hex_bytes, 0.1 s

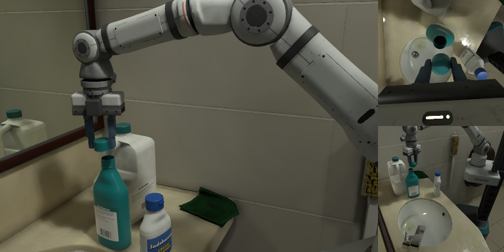R -209 272 779, 0 100 1, 100 0 -5, 38. Camera 572, 0 29 96, 100 1 0

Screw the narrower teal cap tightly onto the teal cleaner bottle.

81F7FE805800800800BBD
